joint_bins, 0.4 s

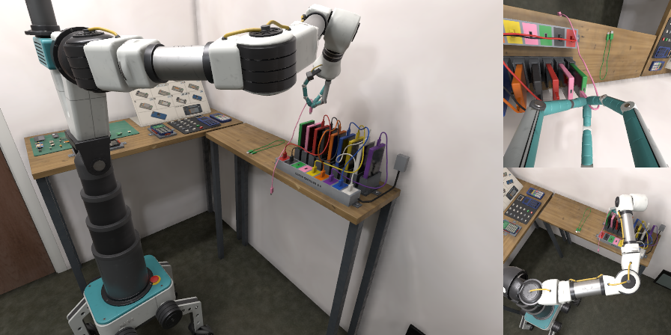R joints 97 65 -85 93 109 -71 -33, 664 -324 1091, 30 46 -84, 40 74 55, 0, tips 0 -7 199, 5 0 201, -4 2 200. Torso joints 382. Base. Camera -151 -924 1358, 58 66 -47, 75 -66 0

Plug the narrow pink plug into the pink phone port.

117 123 130 115 131 136 110 6 128 128 128 128 128 128 128 128 128 128 128 128 128
